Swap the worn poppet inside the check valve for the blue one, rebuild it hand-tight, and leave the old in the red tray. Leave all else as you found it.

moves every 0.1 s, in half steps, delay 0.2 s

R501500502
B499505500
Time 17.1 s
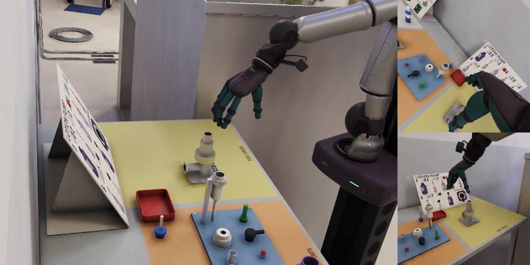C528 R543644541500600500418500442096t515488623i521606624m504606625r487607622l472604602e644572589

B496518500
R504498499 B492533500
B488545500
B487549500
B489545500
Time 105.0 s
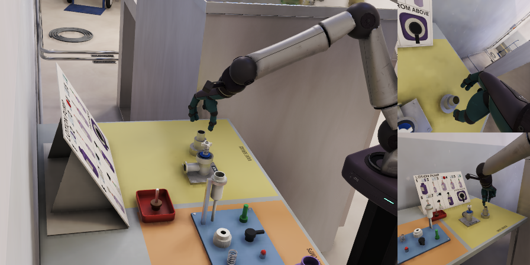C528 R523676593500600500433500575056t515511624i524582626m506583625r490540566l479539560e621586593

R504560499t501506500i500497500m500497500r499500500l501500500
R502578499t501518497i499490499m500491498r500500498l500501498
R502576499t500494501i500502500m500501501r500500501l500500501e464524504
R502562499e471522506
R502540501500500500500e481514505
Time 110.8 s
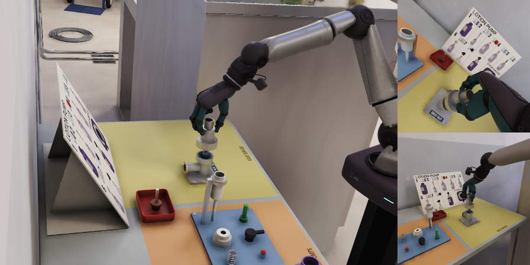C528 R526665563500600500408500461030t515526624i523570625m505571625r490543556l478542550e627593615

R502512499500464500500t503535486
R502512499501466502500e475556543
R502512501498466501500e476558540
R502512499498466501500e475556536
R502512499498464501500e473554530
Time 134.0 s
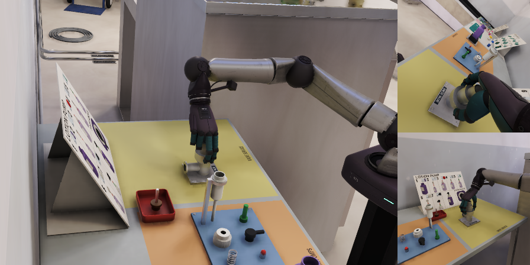C528 R525684563500600500528500404054t515514625i524583626m506582626r490540566l479539559e595638622

Rt503535490i499481497m500480495r500500497
R502498499500532500500t502528494i499485498m501484497r500500497l501501498
R501498498500580500500t501522496i499488499m501487498r500500497l501501498
R502498499501624502500t500516497i498491499m500490498r500500497l501501498e592434576
R504498499501650502500t500512499i499493500m500492499l500500498
R504498499499654502500t500509499i499495500m500494499r500501497l500500498
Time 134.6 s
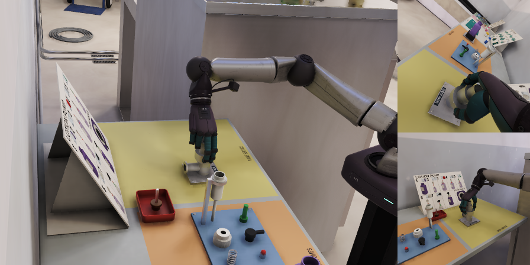C528 R525684563500600500521500402051t515514625i525581625m506580625r490540561l479540556e598637625

R504498499497650503500t500507499i499496499m500495499l500500498
R504500499497640503500t500510499m500494499l500501498e575312406
R504502499499632502500t501515498i499494499m500493498r499501499
R504500501499624502500t501521497i499492500m500491498r499502499
R504498501501622502500t503524496i499491499m500489498e532366289
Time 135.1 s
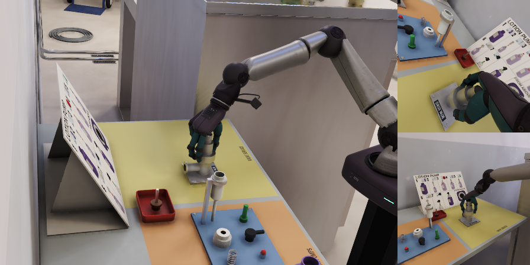C528 R525685563501600501426502433053t515512624i524580625m506580625r490541557l479541552e616610627

R502496501501620502500
R502496501501620504500t504522497i499490499
R501496502501628504500t504520497i499490499e489478358
R501496502503642503500
R500496500502654501500t502518497i498491499m500489498
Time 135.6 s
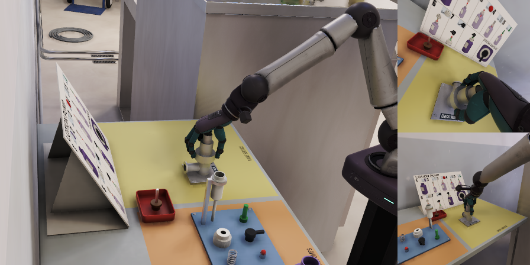C528 R525685563502600500400502501052t514514624i524580625m506580625r490543556l478541551e622585590

R500496500502662501500t501517498i498492500m500491499e419550411
R500496500504666501500
R502498499504666499500i499494500
R503498497504644499500t502510499i500497499m500496499e410584447
R503498497503600497500t501501500i500501500m500501500
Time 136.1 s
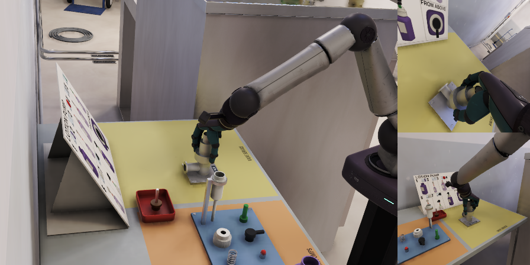C528 R525685563500600498455501589052t515512624i523579625m506579625r490543556l478541551e612589571

R503498497501534498500t502498500i500503500m500503500
R502498499501462498500t502496500i500505500m500504500
R504498499499406498500
R504498499500372500500i500502500e575432545
R504498499500358500500t499500500m500501500r500499502l500499502
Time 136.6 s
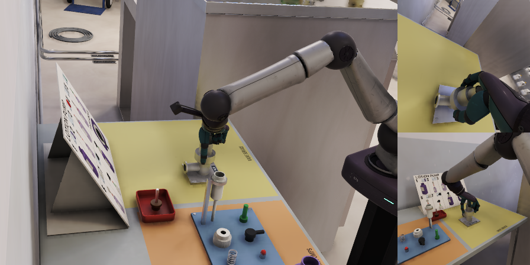C528 R525685563499600500513500599057t514510624i524581626m506581626r490543556l478541551e602598565

R504498499502354499500m500501500r500498506l500498505
R505498496502354499500r500499504l500499504
R505498496500354500500t500501500r500499503l500500503e561466584
R505500496500358500500r500500502l501500502
R504500499499366502500r500501503
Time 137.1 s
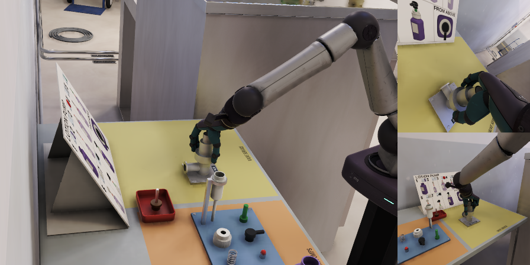C528 R525685563501600500427501569061t515508624i524584625m506584625r490541561l478540555e617586575

R502498499499374502500i500501500r500501503e508538660
R498496501497380503500r500500502l500500502
R499494502497382503500r500500502
R497488503495380504500r500499502
R499488504497372503500r500499502l501499501e458686680
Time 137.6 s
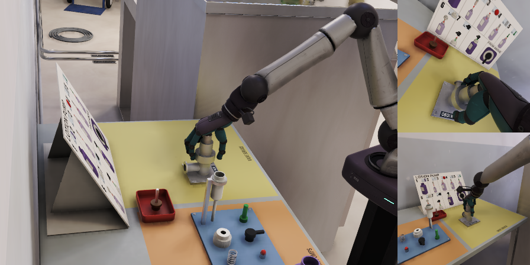C528 R526686562503600501401503485062t515508624i524585625m506585626r490541564l479540558e621588599

R499488504497382503500t500511500i500490500m500490500e452678632
R499492504497412503500t501510500i500496500m500495499r501500500
R501494504497446503500t502525496i499488499m500489497r500500497l500500498
Rt502539490i498482497m500483495l501500497
Rt502544486i498478496m500480494r500500497
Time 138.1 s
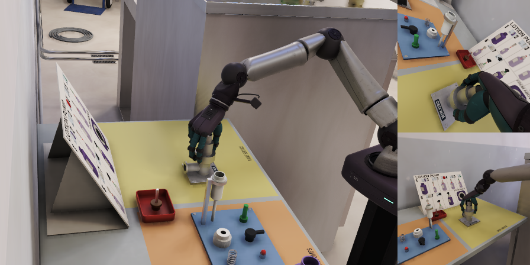C528 R525685563501600501440501420054t516512625i524581626m506581626r490540566l479539559e614618631

Rt502545485i498475495m500477493r500500497l501501497
Rm500476493r500500497
Rr500500497l500500498
Rt501542486i497477495m500478494r500500497l500500498
R502498499500520500500t501537489i498480496m500481495l500500498
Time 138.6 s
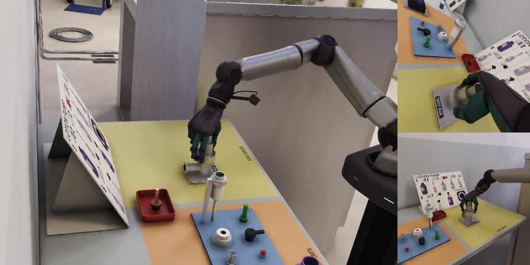C528 R525685563500600500449500414051t517515625i524580626m506580625r490540561l479540555e612623633

R501498498500560500500t500533491i498482497m500483496r500501497l500501498
R501498498500596500500t500530493i498484497m500485496l500501498
R504500499501616502500t500529494i498486498m500486497
R504500499501616502500t501528494i498487498m500487497r499501499l500501499e544332334
R502498501499604502500
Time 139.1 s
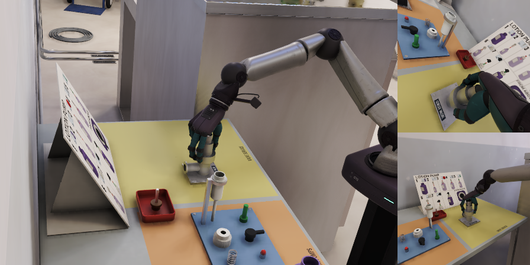C528 R525685563501600501430501428051t515513624i525579625m506579625r490541558l479540552e615613629

R502498501499590502500t504530494i498487498r500501499l500501499
R502498501499578502500t505534492i498485498m500484496r500502499
R502498501501570502500t505537490i498483497m500482495
R502496501501566502500t505538490i498482497
R502496501501566502500e497484418
